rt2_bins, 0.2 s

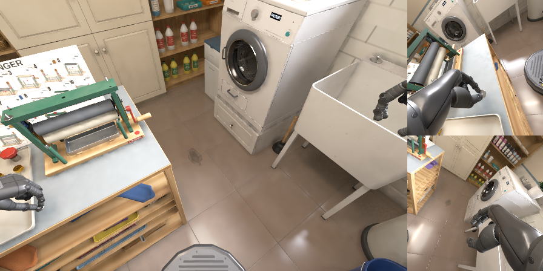R 336 -406 1159, 0 1 -100, 94 34 0, 33, tips 15 23 125, 24 70 126, 6 71 126, -10 40 66, -21 39 60. L 254 477 914, 0 1 -100, -76 65 1, 0, tips 20 -42 125, 22 -59 125, 6 -44 74, -10 -40 67, -22 -39 60. Base. Head 0 50. Camera 72 -12 1439, 64 1 -77, 0 -100 -1

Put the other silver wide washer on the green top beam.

0 127 132 130 127 128 128 167 128 128 128 128 128 128 128 128 128 128 128 128 128 128 128 127 131 126 127 128 128 255 128 128 128 128 128 128 128 128 128 128 128 128 128 128 128 119 159 121 128 128
